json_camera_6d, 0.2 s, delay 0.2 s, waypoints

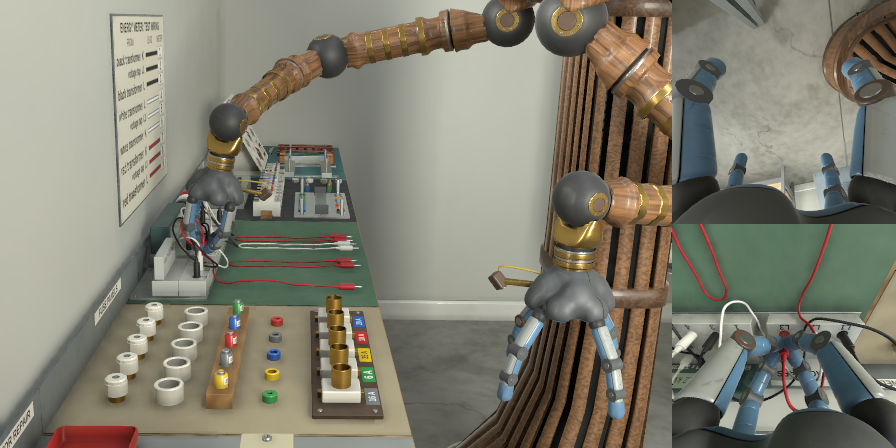R -293 48 1745, -22 94 25, -67 4 -74, 8, tips 0 -12 176, 12 -1 176, 1 15 177, -15 -1 177. L 348 236 1212, -3 97 26, -47 -24 85, 195, tips 0 110 179, 110 0 179, 0 -110 179, -110 0 179. Base. Camera 576, 3 -97 -25
{"right": {"position": [-0.293, 0.048, 1.745], "rotation": [0.711, 0.334, -0.619, -0.667, 0.041, -0.744], "gripper": 0.008, "thumb": [0.000, -0.012, 0.176], "index": [0.012, -0.001, 0.176], "middle": [0.001, 0.015, 0.177], "ring": [-0.015, -0.001, 0.177]}, "left": {"position": [0.348, 0.236, 1.212], "rotation": [-0.880, 0.096, -0.465, -0.473, -0.239, 0.848], "gripper": 0.195, "thumb": [0.000, 0.110, 0.179], "index": [0.110, 0.000, 0.179], "middle": [0.000, -0.110, 0.179], "ring": [-0.110, 0.000, 0.179]}, "base": [0.000, 0.000, 0.000]}

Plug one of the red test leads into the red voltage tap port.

{"right": {"position": [-0.294, 0.051, 1.746], "rotation": [0.717, 0.333, -0.612, -0.660, 0.041, -0.750], "gripper": 0.000, "thumb": [0.000, 0.001, 0.167], "index": [-0.009, 0.000, 0.162], "middle": [0.000, -0.009, 0.161], "ring": [0.010, 0.000, 0.161]}, "left": {"position": [0.348, 0.235, 1.212], "rotation": [-0.885, 0.098, -0.455, -0.465, -0.238, 0.852], "gripper": 0.195, "thumb": [0.000, 0.110, 0.179], "index": [0.110, 0.000, 0.179], "middle": [0.000, -0.110, 0.179], "ring": [-0.110, 0.000, 0.179]}, "base": [0.000, 0.000, 0.001]}
